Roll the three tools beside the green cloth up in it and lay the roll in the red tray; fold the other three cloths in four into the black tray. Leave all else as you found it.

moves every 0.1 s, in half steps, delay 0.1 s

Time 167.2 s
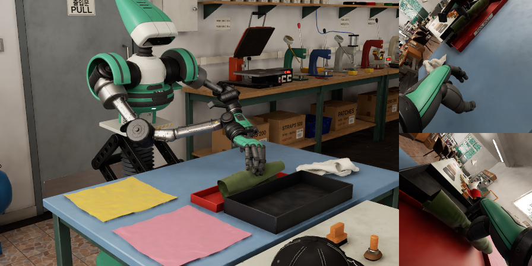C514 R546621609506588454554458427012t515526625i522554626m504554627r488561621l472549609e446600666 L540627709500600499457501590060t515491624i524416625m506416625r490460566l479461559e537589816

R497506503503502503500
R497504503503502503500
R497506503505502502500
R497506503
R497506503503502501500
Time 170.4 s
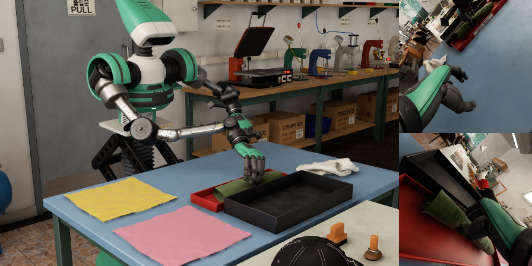C514 R544630611497594466554472420014t515529625i521558626m504558626r487562621l472556609e450599668 L540627709500600499457501590060t515491624i524416625m506416625r490460566l479461559e537589817

R501498497t500502500i499505499m500504499r500500499l501506500
Rt500496500i499508499m500507499r500506500l501508500
Rt500495500m500505500r500506500l501506500
Rt500494499i500503500
Rt500495499
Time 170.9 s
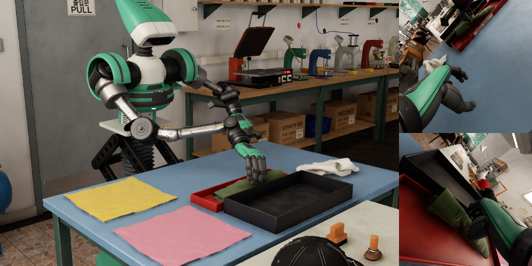C514 R545630611497594465554472420027t515526624i520569625m504568625r487568621l473570609e450599668 L540627709500600499457501590060t515491624i524416625m506416625r490460566l479461559e537589817

Rt500498500
Rt500498500i501502500m500503500r500503500l500503500
R500498500
Rt500498500i500504500m500504500r500504500l500504500
R499496503t500498500i500504500m500504500r500504500l500504500
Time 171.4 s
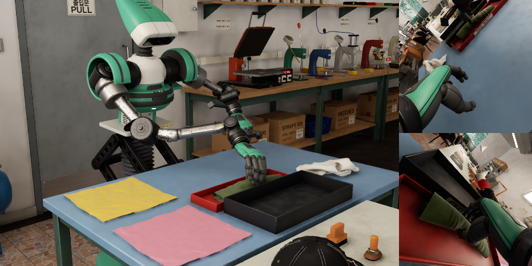C514 R545630610497594465554472420034t515521624i521570625m504571625r487572621l473574609e450599668 L540627709500600499457501590060t515491624i524416625m506416625r490460566l479461559e537589816

R497494503t500498500i500504500
R495492504t500496500i500505500m500504500r500504500l500504500
R495490502t500497500i500503500r500502500l500502500
R497488503t500494500i500505500m500505500r500505500l500505500
R497482503t500498500i500502500m500502500r500502500l500502500
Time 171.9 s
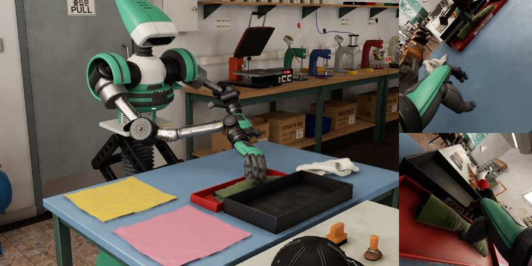C514 R544628611497594465553472420045t515517624i521577625m504577625r487577621l473579610e449599667 L540627709500600499457501590060t515491624i524416625m506416625r490460566l479461559e537589816

R497476503t500495500i500505500m500505500r500505500l500505500
R497472503
R497464503
R497458503
R496470502
